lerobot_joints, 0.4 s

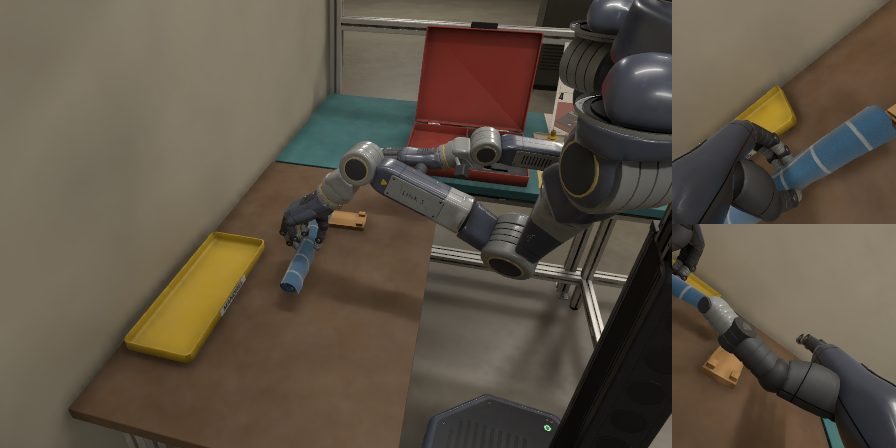R joints -45 -29 39 119 8 -30 12, 445 -219 922, 47 5 -88, 88 8 47, 96, tips 121 32 36, 26 139 101, 4 148 107, -17 141 102, -39 124 85. L joints -59 37 53 85 -37 -70 11, 555 55 912, 0 1 -100, -99 -14 0, 25, tips 15 -25 125, 24 -65 126, 6 -65 126, -10 -43 56, -22 -42 51. Torso joints 640. Base. Camera 207 768 1508, 30 -76 -57, -93 -37 0
{"right_j1.pos": -44.8, "right_j2.pos": -29.5, "right_j3.pos": 39.3, "right_j4.pos": 118.8, "right_j5.pos": 8.0, "right_j6.pos": -30.2, "right_j7.pos": 11.6, "right_grip.pos": 100, "right_thumb_x.pos": 121.2, "right_thumb_y.pos": 32.2, "right_thumb_z.pos": 35.8, "right_index_x.pos": 25.6, "right_index_y.pos": 139.2, "right_index_z.pos": 101.4, "right_middle_x.pos": 4.4, "right_middle_y.pos": 147.9, "right_middle_z.pos": 106.7, "right_ring_x.pos": -17.1, "right_ring_y.pos": 140.6, "right_ring_z.pos": 102.1, "right_little_x.pos": -39.3, "right_little_y.pos": 123.8, "right_little_z.pos": 84.5, "left_j1.pos": -58.8, "left_j2.pos": 37.1, "left_j3.pos": 52.9, "left_j4.pos": 85.1, "left_j5.pos": -37.4, "left_j6.pos": -70.4, "left_j7.pos": 10.8, "left_grip.pos": 26, "left_thumb_x.pos": 15.1, "left_thumb_y.pos": -24.7, "left_thumb_z.pos": 124.9, "left_index_x.pos": 23.7, "left_index_y.pos": -64.9, "left_index_z.pos": 125.8, "left_middle_x.pos": 5.9, "left_middle_y.pos": -65.1, "left_middle_z.pos": 125.9, "left_ring_x.pos": -9.8, "left_ring_y.pos": -42.6, "left_ring_z.pos": 56.1, "left_little_x.pos": -22.0, "left_little_y.pos": -41.8, "left_little_z.pos": 50.9, "t1.pos": 640.4, "forward.pos": 0.0, "left.pos": 0.0, "turn_left.pos": 0.0}

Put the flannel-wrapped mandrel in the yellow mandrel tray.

{"right_j1.pos": -44.7, "right_j2.pos": -29.5, "right_j3.pos": 39.2, "right_j4.pos": 118.8, "right_j5.pos": 8.0, "right_j6.pos": -30.1, "right_j7.pos": 11.6, "right_grip.pos": 99, "right_thumb_x.pos": 121.2, "right_thumb_y.pos": 32.2, "right_thumb_z.pos": 35.7, "right_index_x.pos": 25.7, "right_index_y.pos": 138.3, "right_index_z.pos": 102.3, "right_middle_x.pos": 4.5, "right_middle_y.pos": 147.8, "right_middle_z.pos": 106.8, "right_ring_x.pos": -17.1, "right_ring_y.pos": 140.4, "right_ring_z.pos": 102.3, "right_little_x.pos": -39.6, "right_little_y.pos": 124.6, "right_little_z.pos": 83.9, "left_j1.pos": -57.0, "left_j2.pos": 38.1, "left_j3.pos": 52.7, "left_j4.pos": 84.6, "left_j5.pos": -37.0, "left_j6.pos": -70.5, "left_j7.pos": 9.2, "left_grip.pos": 11, "left_thumb_x.pos": 17.8, "left_thumb_y.pos": -57.1, "left_thumb_z.pos": 113.1, "left_index_x.pos": 21.4, "left_index_y.pos": -47.8, "left_index_z.pos": 119.8, "left_middle_x.pos": 5.3, "left_middle_y.pos": -49.4, "left_middle_z.pos": 119.0, "left_ring_x.pos": -9.9, "left_ring_y.pos": -42.7, "left_ring_z.pos": 55.8, "left_little_x.pos": -21.3, "left_little_y.pos": -41.0, "left_little_z.pos": 51.7, "t1.pos": 640.6, "forward.pos": -0.2, "left.pos": 0.0, "turn_left.pos": 0.0}
